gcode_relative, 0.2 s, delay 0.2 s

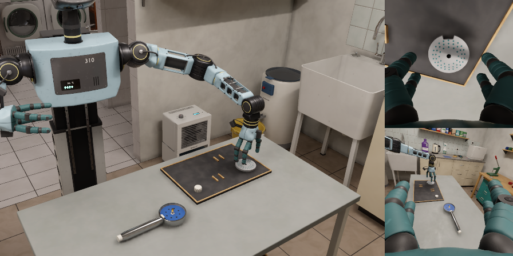R 435 -171 401, 20 98 -7, 97 -18 18, 112, tips 19 -66 131, 19 66 131, -19 66 131, -19 -66 131. L 421 572 75, 0 -1 -100, -44 90 0, 95, tips 19 56 131, 19 -56 131, -19 -56 131, -19 55 131. Base. Camera 1518 -270 932, -77 41 -48, 45 89 3

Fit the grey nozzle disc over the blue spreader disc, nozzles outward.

T2 G91 G1 X0.1 Y0.2 Z-17.4 A0.0 B0.0 C0.0 S85.7
T2 M100 (thumb) 0.0 -2.6 0.5
T2 M100 (index) 0.0 4.9 0.6
T2 M100 (middle) 0.0 4.9 0.6
T2 M100 (ring) 0.0 -4.9 0.6
